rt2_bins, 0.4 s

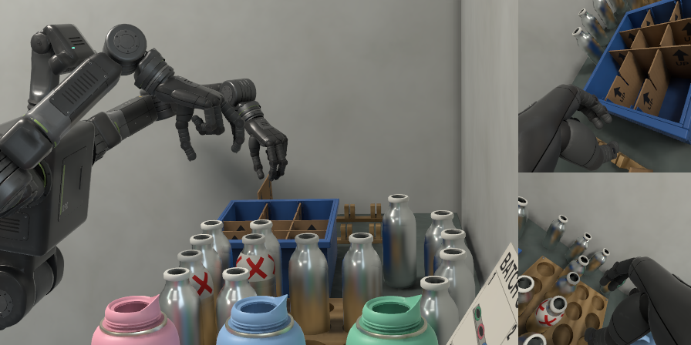R 499 -341 1125, 18 0 -98, 98 0 18, 63, tips 15 8 124, 24 86 126, 6 86 125, -10 40 66, -21 39 59. L 509 254 948, 2 -4 -100, -76 64 -4, 26, tips 15 -26 124, 21 -67 125, 4 -67 125, -9 -33 67, -20 -33 62. Base. Camera 778 -1748 1384, -14 97 -21, 99 13 -5

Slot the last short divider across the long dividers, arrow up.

0 128 128 128 128 128 128 88 128 128 128 128 128 128 128 128 128 128 128 128 128 128 128 118 174 124 131 131 183 186 128 128 128 128 128 128 128 128 128 128 128 128 128 128 128 128 128 128
